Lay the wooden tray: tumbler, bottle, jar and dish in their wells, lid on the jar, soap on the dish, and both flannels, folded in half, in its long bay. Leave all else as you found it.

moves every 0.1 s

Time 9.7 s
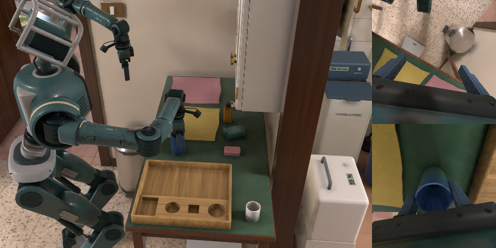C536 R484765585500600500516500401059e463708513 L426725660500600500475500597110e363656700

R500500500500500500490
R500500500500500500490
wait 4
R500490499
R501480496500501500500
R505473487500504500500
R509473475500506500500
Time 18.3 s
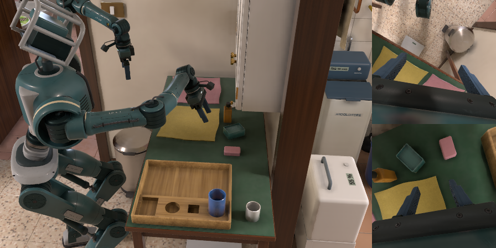C536 R517747606541591492479501402062e466698538 L427724662501600500472500596110e364656700

B545509538
B551510543
B549510541
B540508534
B526505522
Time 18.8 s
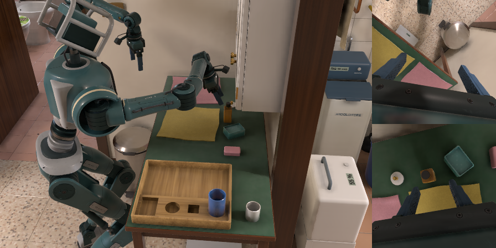C536 R534748639542591497493500400062e492698565 L437725683500600500459501591110e368656711

hold
hold
hold
hold
hold
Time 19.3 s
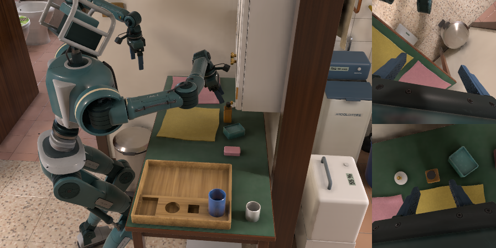C536 R534747640542591497494500400062e495698568 L437725683501600500459500591110e368656712

hold
R503509501500501500500
R507520502
R510526502500501500500
R511526502500501500500
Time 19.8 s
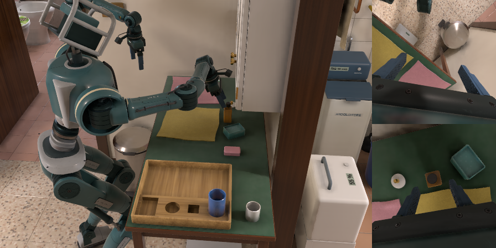C536 R537755641542591497492500400062e494701570 L437725683501600500459500591110e368656712

R511526500
R511525499
R510522499
R508518499
R505510499
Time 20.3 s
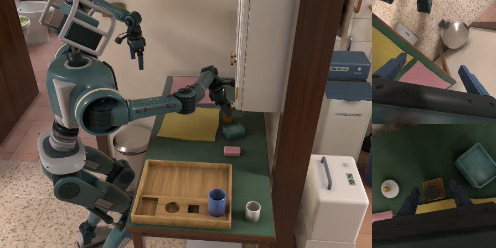C536 R542767641542591496492500400062e493708573 L437725683501600500459500591110e368656712

hold
hold
R500500500500500500460
R500500500500500500460
R500500500500500500460
R500500500500500500460
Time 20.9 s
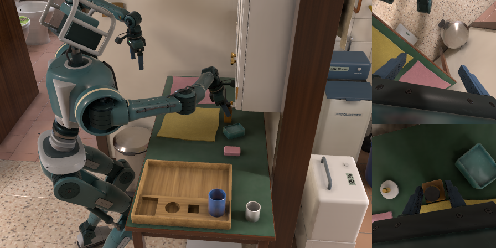C536 R542767641542591496492500400043e493708573 L437725683501600500459500591110e368656712

R500500500500500500460
R500500500500500500464
hold
hold
R499490499
R498480497
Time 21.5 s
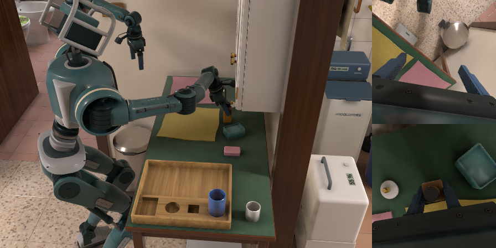C536 R542766641542591496492500400036e493707572 L437725683500600500459500591110e368656712

R496471490500498500500
R491468480500495500500
R486467468500493501500
R482467458500492501500
R480471452500491501500
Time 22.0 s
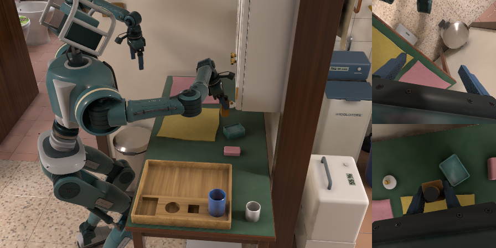C536 R537750628542591501501500400036e498699554 L437725683501600500459501591110e368656712

R478476449499491501500
R477481447499491501500
R476486446500490501500
R476492445500489501500
R476497446499489501500
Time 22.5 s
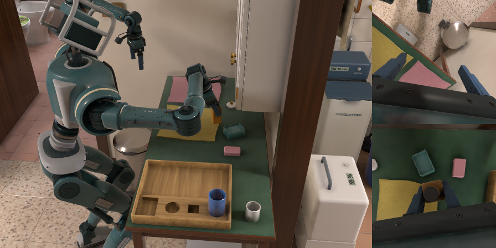C536 R525740600541591509519500402036e494695520 L437725683501600500459501591110e368656712

R478504451499488501500
R481510458500488501500
R486514470500489500500
R492514482500490500500
R496509493500494500500
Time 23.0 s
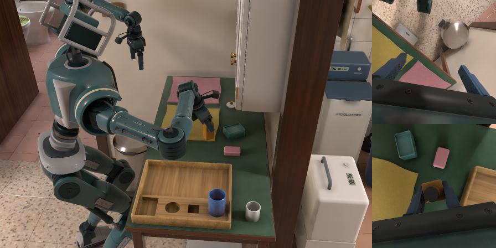C536 R517745581539591516539500408036e483699497 L437725683501600500459501591110e368656712

R499503498
hold
hold
B499499496
B498497486
B497494472
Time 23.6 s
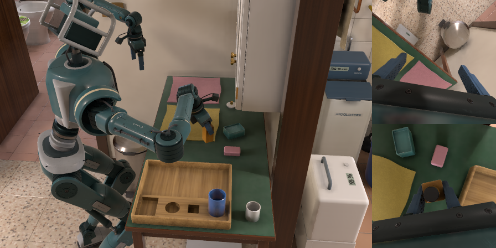C536 R517746578539591516539500408036e480699494 L438725682501600500460501592110e370656712

B495492458
B494489446
B493487436
B492486429
B491485426
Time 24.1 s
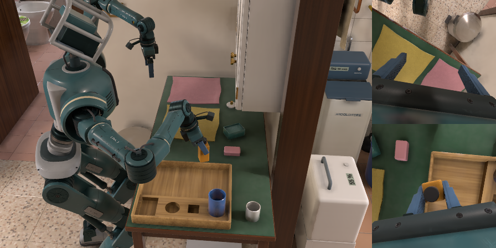C536 R510746544541591508519500402036e457699470 L455725663500600500480500598110e394656706

B491485427
B492486430
B493488436
B494490446
B495492458
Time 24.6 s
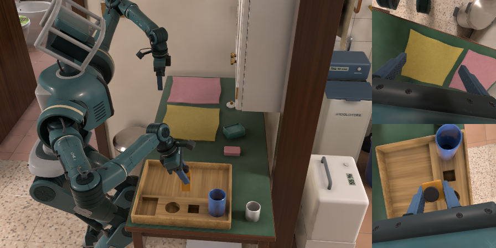C536 R493746507542591498495500400036e424699449 L468725636500600500504500600110e420656692

B497494472
B499497487
hold
hold
hold
